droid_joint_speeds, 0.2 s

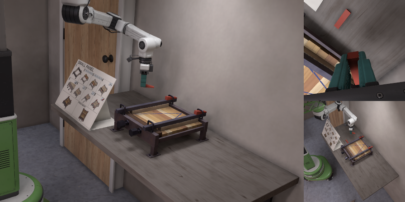R joints -33 79 106 111 -73 -80 -44, 671 -156 203, 0 0 -100, 61 79 0, 19. Torso joints 599. Base. Camera -550 -1696 842, 60 72 -35, 78 -62 8

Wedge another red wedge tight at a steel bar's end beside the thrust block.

[0.16, -0.05, -0.21, -0.12, -0.03, -0.16, -0.69, 1.00, 0.000, 0.000, 0.000, 0.00]
